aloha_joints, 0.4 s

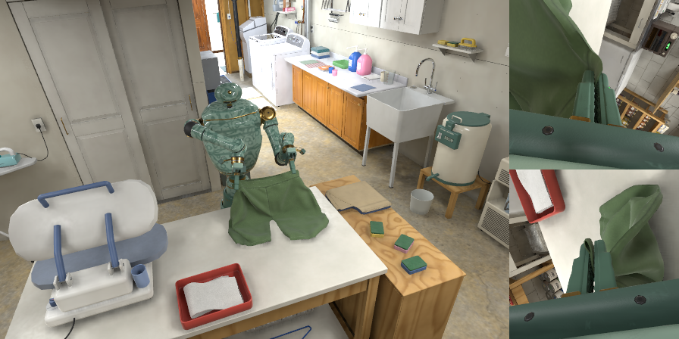R joints 120 7 -120 71 -122 82 -43, 664 -95 246, 57 -24 -78, -81 -1 -59, 4. L joints 47 5 -4 106 43 -106 129, 646 218 258, 85 -11 -52, 52 0 85, 3. Torso joints 341. Base. Camera 2038 -257 1162, -84 16 -51, 23 97 -8
[0.824, 0.082, -0.071, 1.858, 0.749, -1.848, 2.246, 0.03, 2.096, 0.126, -2.094, 1.240, -2.128, 1.433, -0.753, 0.03, 0.341, 0.000, 0.000, 0.000]

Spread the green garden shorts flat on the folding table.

[0.814, 0.082, -0.071, 1.869, 0.747, -1.846, 2.246, 0.00, 2.097, 0.130, -2.095, 1.254, -2.131, 1.434, -0.743, 0.00, 0.341, 0.000, 0.000, 0.000]
